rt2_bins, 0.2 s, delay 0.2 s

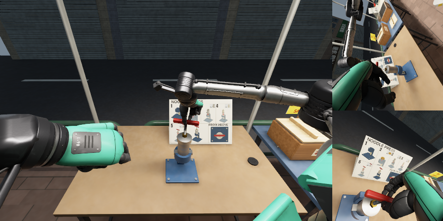R 467 -368 349, 1 1 -100, 56 -83 0, 11, tips 14 33 124, 23 57 124, 5 61 125, -10 41 57, -21 41 52. L 324 -50 434, 48 -14 -86, 27 96 -1, 11, tips 15 -28 124, 15 -65 125, 6 -43 74, -10 -40 66, -21 -39 60. Base. Head -30 31. Camera 79 -45 700, 74 -43 -52, -50 -86 0

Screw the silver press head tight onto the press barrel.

0 128 129 129 128 128 123 255 124 107 137 130 137 131 128 139 134 128 128 128 128 128 128 128 128 128 128 128 128 225 128 128 128 128 128 128 128 128 128 128 128 128 128 128 128 128 128 128 128 128
